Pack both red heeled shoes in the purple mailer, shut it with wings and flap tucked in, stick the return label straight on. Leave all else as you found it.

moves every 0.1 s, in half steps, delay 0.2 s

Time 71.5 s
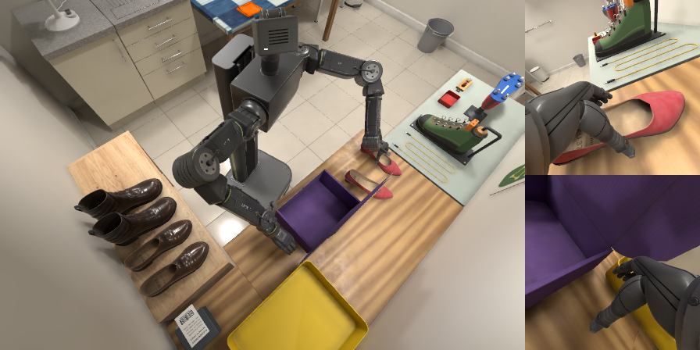C564 R527741290500600500585500447081t513490603i518589604m503590605r489590602l476588586e462641319 L662765401528593475432500426081t513510603i518411604m503410605r489410602l476412586e619682455

Lt500496501m500505500r500505500
Lt500495500i500505500m500505500r500505500
Lt500494500i500505500m500505500r500505500l500503502
Lt500495500i500505500m500505500r500505500l500504502
Lt500494500i500505500m500505500r500505500
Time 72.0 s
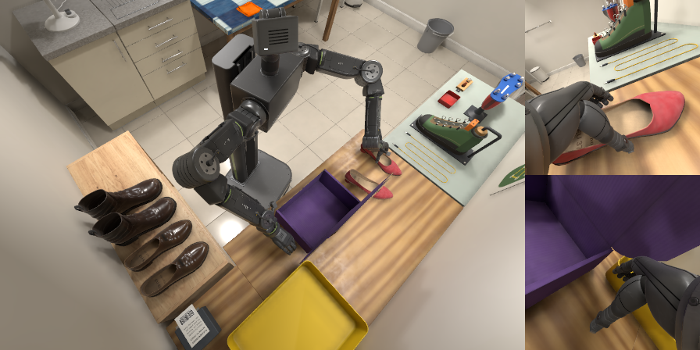C564 R527741290500600500585500447081t513490603i518589604m503590605r489590602l476588586e462641319 L662765401528593475432500427073t513503604i518419605m503418605r490417602l476416588e619682455

Lt500494500i500505500m500505500r500505500l500503501
Lt500499500i500505500m500505500r500505500l500499499
Li500505500m500505500r500505500
Li500505500m500501500r500505500
Lt499497500i500501500r500505500l501506503
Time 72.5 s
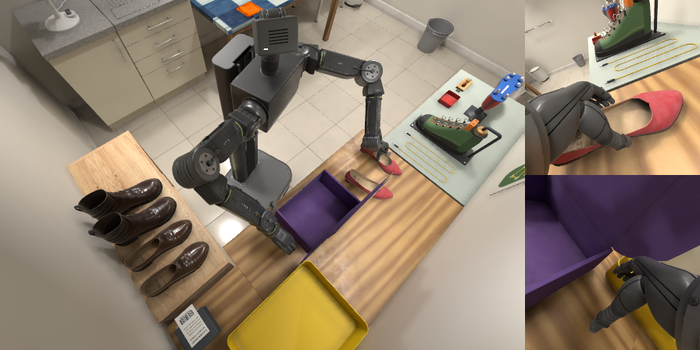C564 R527742290500600500585500447081t513490603i518589604m503590605r489590602l476588586e462641319 L662765401528593475432500426062t513500604i518426605m503424605r490425602l476418589e619682455

Lt500485500i500504500m500502500l501510504
Lt501475499i500509500m500505500
L499498503t502469497i500514499m500508499r500504500l500504501
L499488503t501471497
L497474503500502500500t500471496i499516499m500510499r500505500l500499500
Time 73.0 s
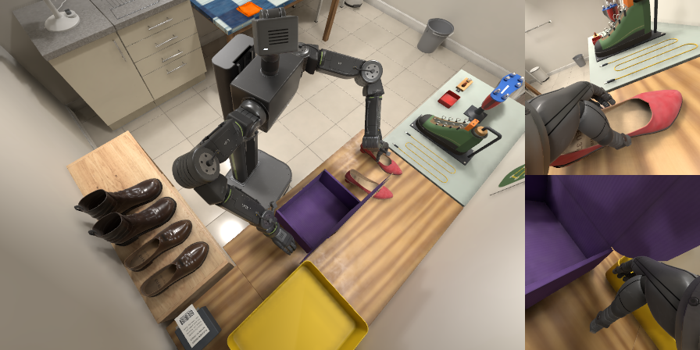C564 R527742290500600500585500447081t513490603i518589604m503590605r489590602l476588586e462641319 L661765401527593475432500427057t514496605i518428605m503425605r489428602l477426592e619682455

L487452505500514500500l500501500
L471432507500528500500
L449410501500546500500r501505499l500501500e507426555
L429396490500558500500
L411394471500568500500t500474496l500501500
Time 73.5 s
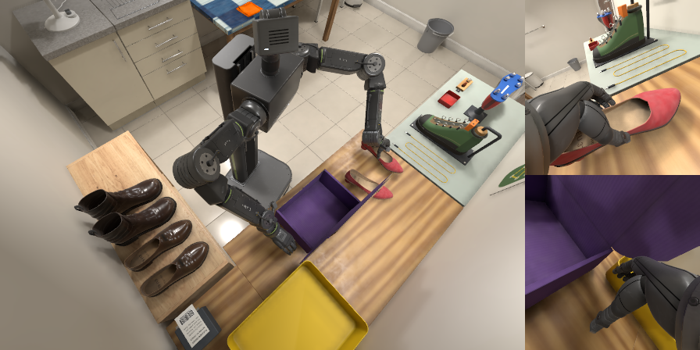C564 R527742290500600500585500447081t513490603i518589604m503590605r489590602l476588586e461641319 L657754401524593471422500437053t514494605i517429606m503427605r489429602l477427592e621674462

L400400454500572500500
L393412437500572500500e491442514
L390424425501572502500e489446494
L390436415501570502500e488458470
L389446406501570502500e488464460
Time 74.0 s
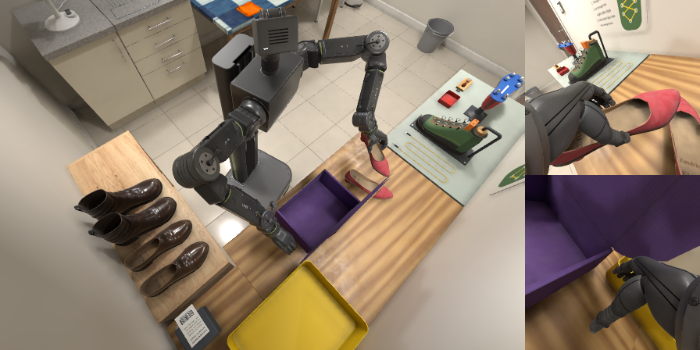C564 R527741290500600500585500447081t513490603i518589604m503590605r489590602l476588586e462641319 L636734390507593463401501484053t514494605i517429606m503427605r489430602l477428592e619660469

L389456400500568500500e489476444
L389466396500566500500e486480432
L390474393498566501500t499473496i501515498m501508499r500505500l500501500e483486425
L393480390499566503500e478490418
L395486387499568503500e474496413
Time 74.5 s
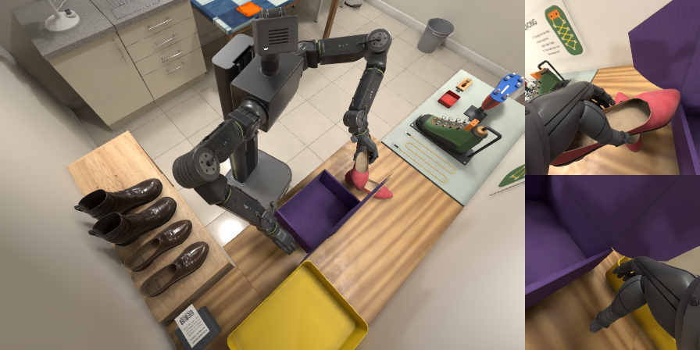C564 R527742290500600500585500447081t513490603i518589604m503590605r489590602l476588586e462641319 L612725368488593465406501534053t513494605i517429606m503427605r489430602l477429592e617654457

L396490384498568501500e469502407
L395496383498558501500e461508397
L397500382498546501500e452516390
R499498503 L400508385498528501500e441524386
L406514389e444554393
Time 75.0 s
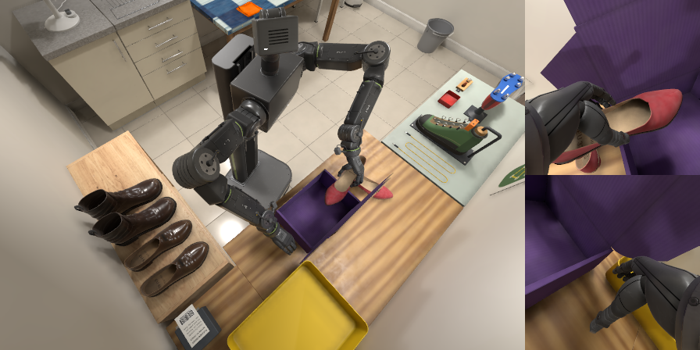C564 R527742290500600500585500447081t513490603i518589604m503590605r489590602l476588586e462641319 L589724343473593475430499572053t512494605i518430605m504427605r489429602l477429592e609654436

L420518407e457578414
L439520429e468584437
L464514458e481564464
Lt502473496i499514499l500501500e487532479
hold
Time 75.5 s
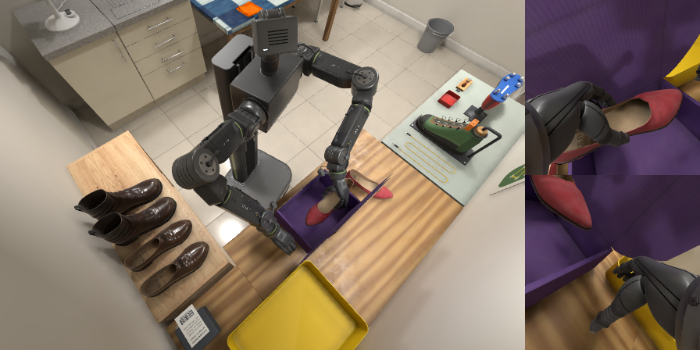C564 R527742290500600500585500447081t513490603i518589604m503590605r489590602l476588586e462640319 L574728324472593476435499576053t512494605i518430605m504427605r489429602l477429592e601667419

hold
hold
L503534497e500550496
Re504502500 L508572493500502500500e501600497
L509598490500504500500e495636498
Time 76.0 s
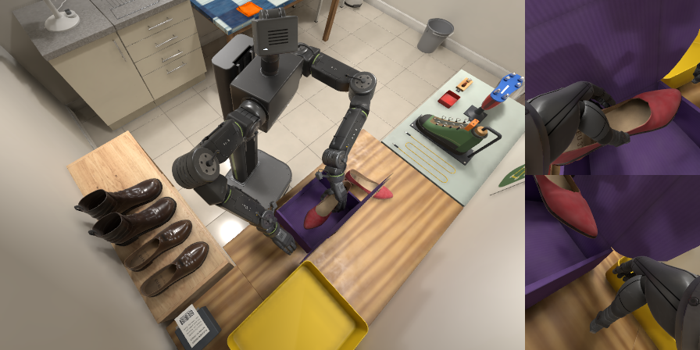C564 R527741290500600500585500447081t513490603i518589604m503590605r489590602l476588586e462640319 L574730323472593476434500576053t513494605i517429606m504427605r489430602l477431592e600670418

L511602489e486634503
L508598493e476624505
L506590493497502499500e470610506
L505580496e466598507
L505572496e464584506
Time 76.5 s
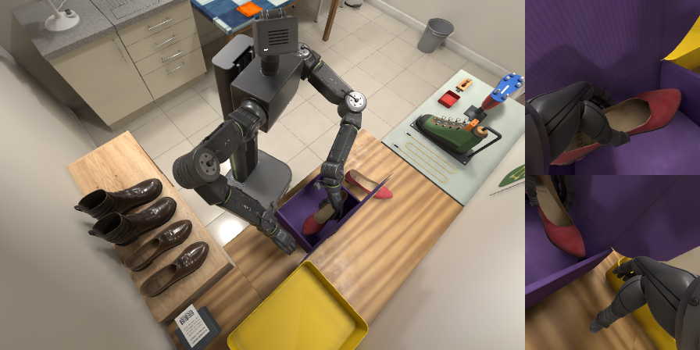C564 R527741290500600500585500447081t513490603i518589604m503590605r489590602l476588586e462640319 L576751320471593476436500577053t513494605i517429606m504427605r489430602l477430592e598696419

L504558499e468562502
L501542502
L499524503
hold
hold
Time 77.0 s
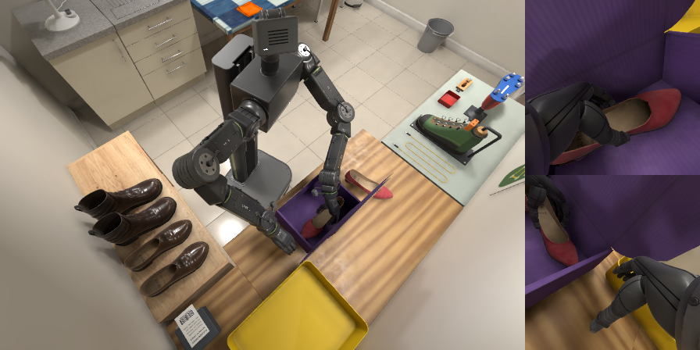C564 R527742290500600500585500447081t513490603i518589604m503590605r489590602l476588586e462640319 L576764319471593476437500577053t513494605i517429606m504427605r489430602l477430592e592709420

hold
Lt500486499i500507499m500504499r501502500
L499496503t499500500i500501500m500501500r500501500
Lt500501500i500499500m500499500r500499500l500499500
L499494503t500501500i500498500m500498500r500498500l500498500
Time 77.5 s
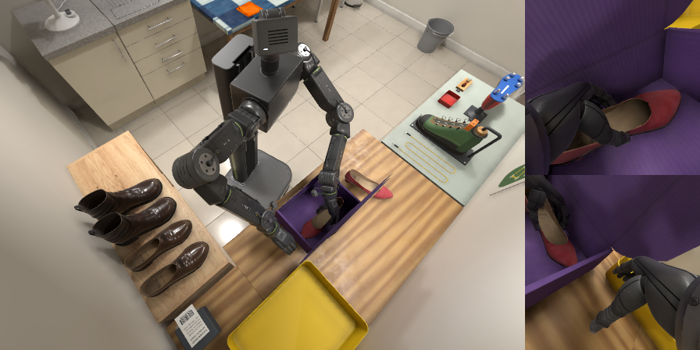C564 R527741290500600500585500447081t513490603i518589604m503590605r489590602l476588586e462640319 L576764319471593476437501577055t513495605i517429605m503427605r490429602l477431592e592709420

L500492504t500501500i500498500m500498500r500497500
L500486504t500501500i500497500m500497500r500497500
L498458505t500507500i500492500m500492500r500490500l500491498
L497426508t500512499i500487499m500487500r500488500l500487496
L492396512t500511499i500488499r500487500l500488495e530450501
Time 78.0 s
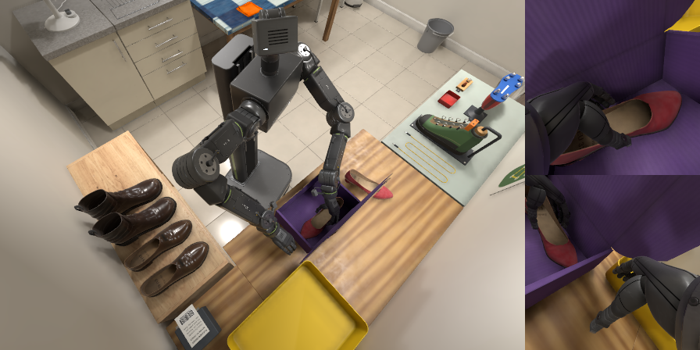C564 R527741290500600500585500447081t513490603i518589604m503590605r489590602l476588586e462640319 L576761319471593476437501577064t513500605i517424606m503422606r489424603l477426592e593708421

L488378518i500492499r500491500l500492496
L489378515l500495497
L493392509l499496498
L498430505
L499464503
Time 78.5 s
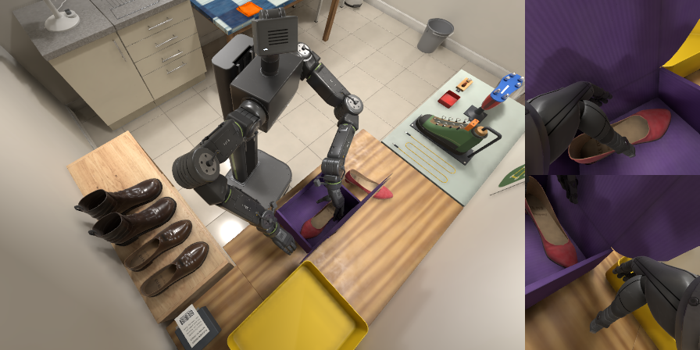C564 R527741290500600500585500447081t513490603i518589604m503590605r489590602l476588586e462640319 L575737321472593476436501577081t513510603i518412604m503411605r489409603l477414587e600697421

hold
hold
L499498503
B500500499
B500503490
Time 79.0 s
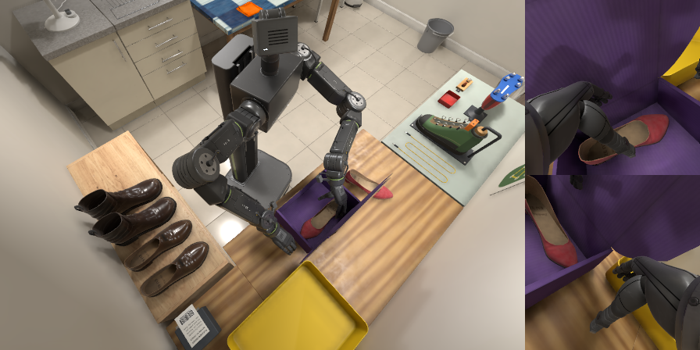C564 R527741290500600500585500447081t513490603i518589604m503590605r489590602l476588586e462640319 L574733321471593476437501577081t513510603i518412605m503411605r489409603l476412586e600695421

B500508473
B499513456
B499516444
B500517439
B500517440
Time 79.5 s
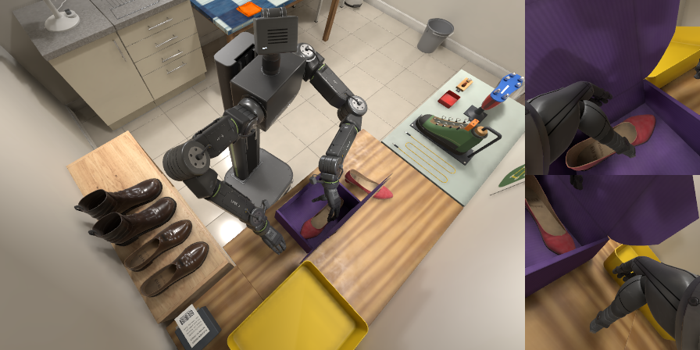C564 R512741293500600500578500437081t513490603i518589604m503590605r489590602l476588586e450640329 L563733317469593479446501584081t513510603i518412605m503411605r489409603l476412586e600695414

B500515448
B500511462
B500505480
hold
hold
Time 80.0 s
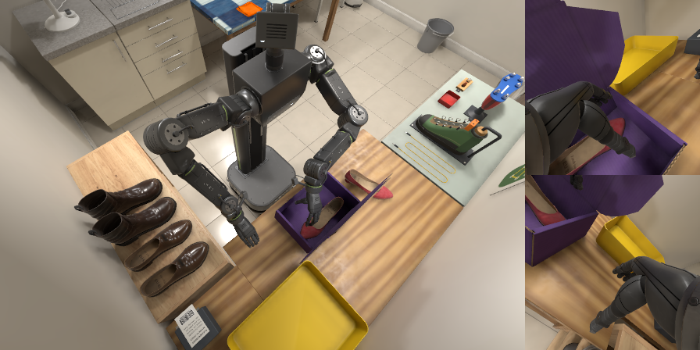C564 R492741299500600500566500425081t513490603i518589604m503590605r489590602l476588586e437641344 L546733315466593485461501592081t513510603i518412605m503411605r489409603l476412586e599695403

hold
hold
L506496509
L524494527500504500500
L548490550500508500500
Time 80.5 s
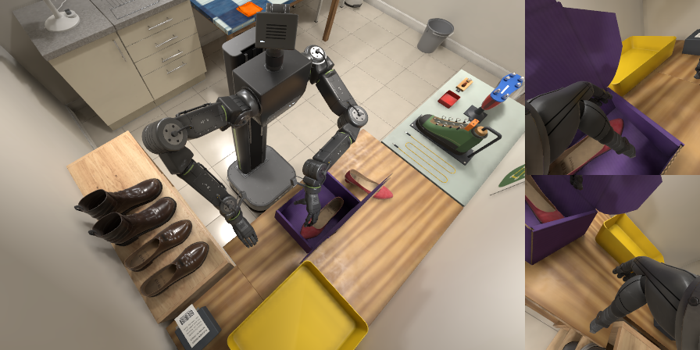C564 R492741298500600500566500425081t513490603i518589604m503590605r489590602l476588586e437640344 L546733315466593485461501592081t513510603i518412605m503411605r489409603l476412586e599695403

L571488571500512500500
L585486584500514500500e592494580
L597488593500518500500e593490592
L604490598503520501500e592486605
L608494599503520501500e585484617
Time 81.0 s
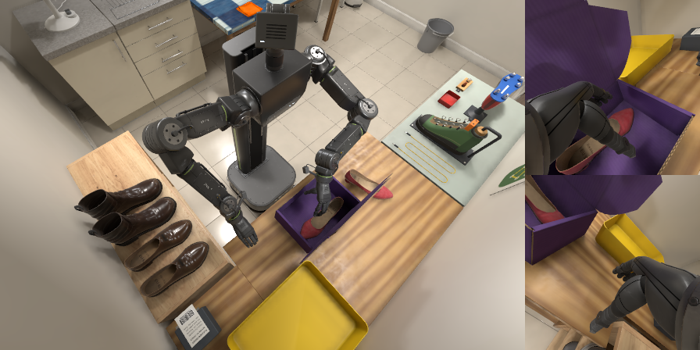C564 R492741298500600500566500425081t513490603i518589604m503590605r489590602l476588586e437640344 L561731328465593487469501595081t513510603i518412605m503411605r489409603l476412586e615695417

L611496600503520501500
L612500597500522500500
L615504594500524500500
L618510591502524499500
L619516588503526501500
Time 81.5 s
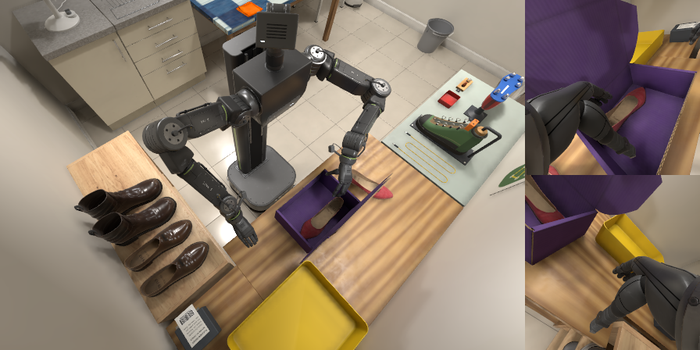C564 R492741298500600500566500425081t513490603i518589604m503590605r489590602l476588586e437641344 L584731349463593493484501599081t513510603i518412605m503411605r489409603l476412586e631692443

L621522583503528501500
L623526576500530500500
L627534564500532500500
L628542550500536500500
L623548522502542499500
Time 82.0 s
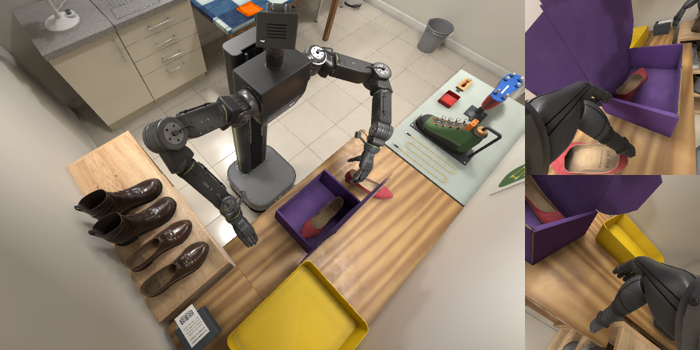C564 R492741298500600500566500425081t513490603i518589604m503590605r489590602l476588586e437641344 L611736367462593502505500600081t513510603i518412605m503411605r489409603l476412586e634693463

L609552493500546500500
L579546466500544500500
L548534453499536498500
L520520464499524498500
hold
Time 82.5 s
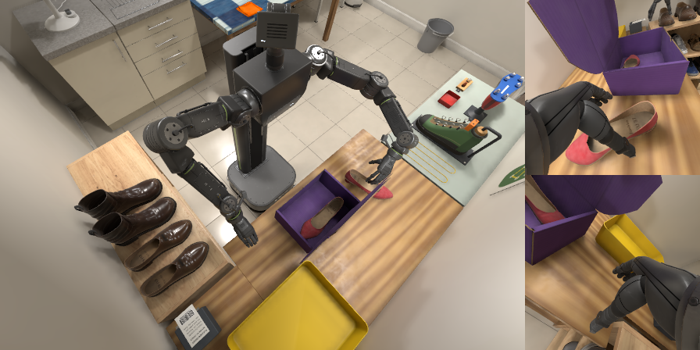C564 R492741298500600500566500425081t513490603i518589604m503590605r489590602l476588586e437641344 L633746365463592513535501594081t513510603i518412605m503411605r489409603l476412586e631698449

L500500496
hold
hold
L500530500e494506490
L499560498
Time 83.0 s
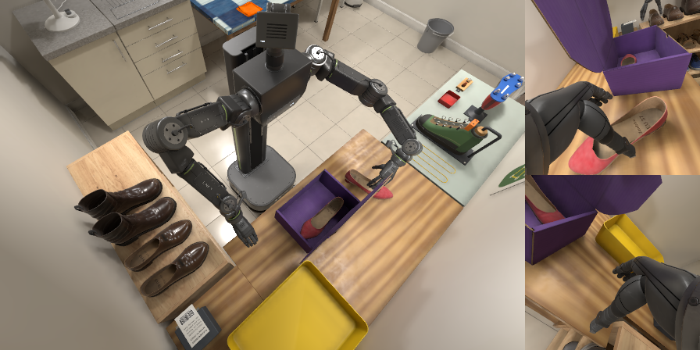C564 R492741298500600500566500425081t513490603i518589604m503590605r489590602l476588586e437641344 L634747363465592515540501592081t513510603i518412605m503411605r489409603l476412586e629698443

L499580498
L500578500
L499562503
L499544503
L499524503
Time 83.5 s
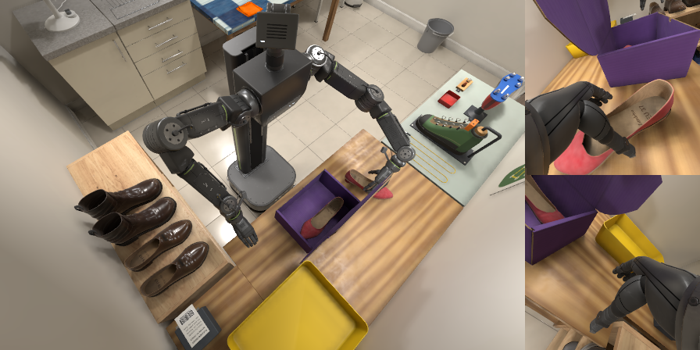C564 R492741298500600500566500425081t513490603i518589604m503590605r489590602l476588586e437641344 L634761362465592515540500592081t513510603i518412605m503411605r489409603l476412586e626704439

hold
hold
hold
Lt500493501i500503501m500502500r500503500l500502501
Lt500491501i500505501m500504500r500505500l500503502
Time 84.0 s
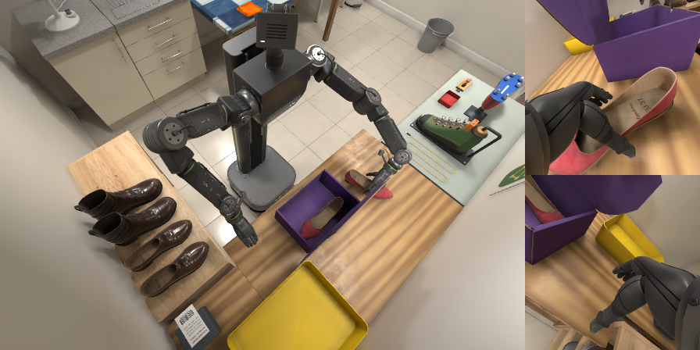C564 R492741298500600500566500425081t513490603i518589604m503590605r489590602l476588586e437641344 L634765362465593515540500592081t513510603i518412605m503411605r489409603l476412586e624705437

Lt499492501i500505501m500505500
Lt499494500i500502500m500505500r500503499
Lt500494500i500499499m500505500r500504499l500503502
Lt500495500i500497498m500505500r500504500l501504502
Lt500494500i500497498m500505500r500505500
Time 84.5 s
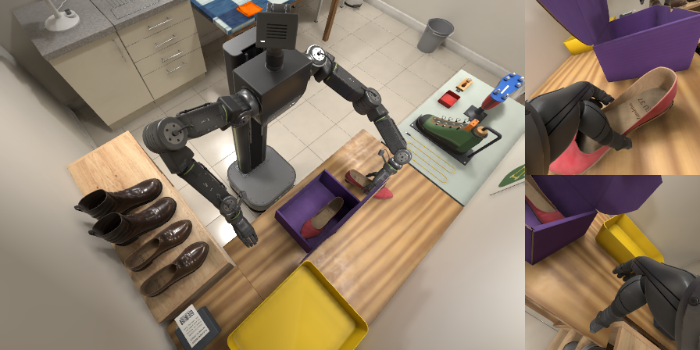C564 R492741298500600500566500425081t513490603i518589604m503590605r489590602l476588586e437641344 L634764362465593515540500592067t513499604i517421607m503417605r489416602l476416588e624705437

Lt500493500i500497498m500505500r500506500l500503501
Lt500499500i500492498m500505500l500504502
Lt500498500m500500499r500501500l500502501
Lt500487500i500499500m500502500r500502500
Lt501476498i500509502m500504500r500503500
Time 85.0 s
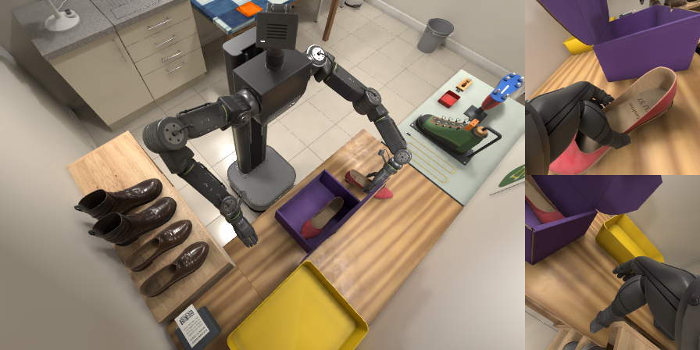C564 R492741298500600500566500425081t513490603i518589604m503590605r489590602l476588586e437641344 L634764362465593515540500592065t513497604i517415606m503423605r489421602l477421590e624705437

L499496503t502470496i500514503m500508500r500505501
L499486503t501474496r501507501
L497472503500498500500t501475495i500510501m500513499l500501500
L492446512500490500500t500475495
L480422521500482500500e538466573
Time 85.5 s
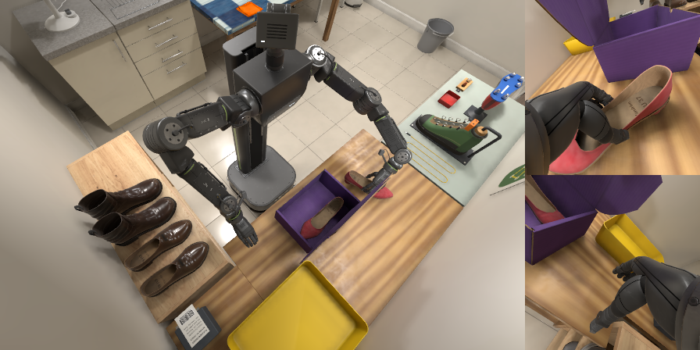C564 R492742298500600500566500425081t513490603i518589604m503590605r489590602l476588586e437641344 L634763362465593515540500592055t514490605i517422607m503422605r489421602l477422591e625705439

L466398529500476500500
L449386529500470500500
L429382517500464500500
L412386505498458501500
L393396487499456503500
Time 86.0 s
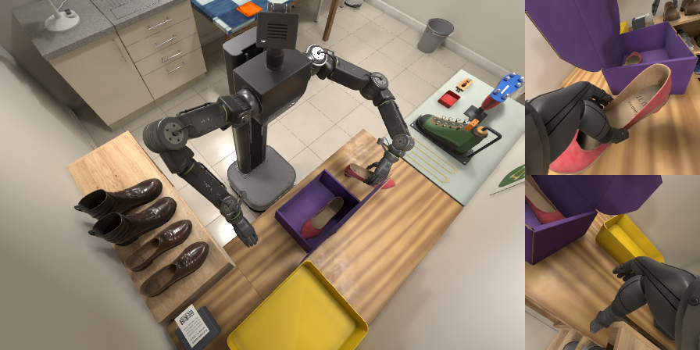C564 R492741298500600500566500425081t513490603i518589604m503590605r489590602l476588586e437641344 L626743366464593509522499598053t514489605i517423607m503423605r489421602l477422590e633696457

L383412471499454503500t498476495m501511499e510450503
L374430455499454503500
L371448446499454503500
L369464436499454503500
L370478429499454503500
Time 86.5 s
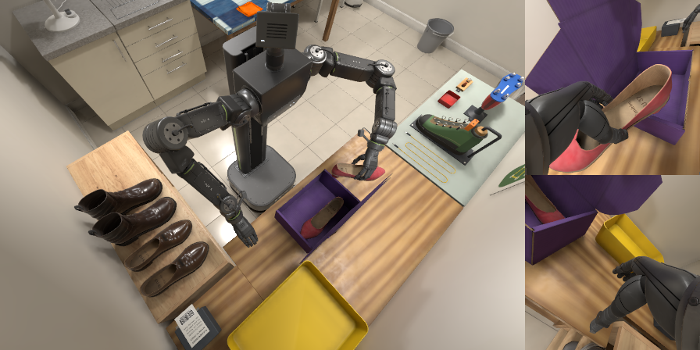C564 R492741298500600500566500425081t513490603i518589604m503590605r489590602l476588586e437641344 L601725359464593496488500599053t513489605i517424607m503423605r489421602l477422590e635686456

L371490425496452501500
L374500423496450501500
L379510423498446501500e427512359
L387518427498446501500e415492362
L406524438498456501500e420474386
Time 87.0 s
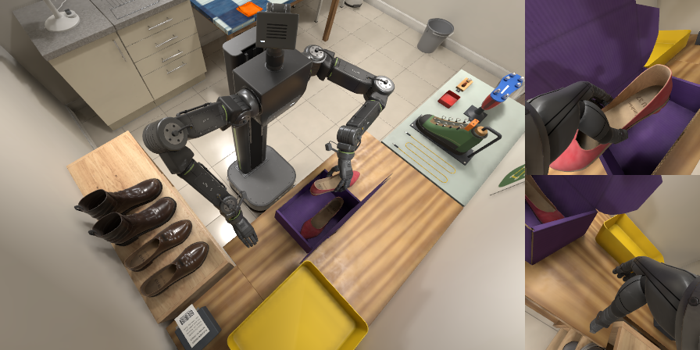C564 R492742298500600500566500425081t513490603i518589604m503590605r489590602l476588586e437641344 L573724341467593483454500589053t513489605i517424607m503423605r489421602l477422590e626687429

L429526453498468501500e431466413
L461518473498480501500e456470449
hold
hold
hold
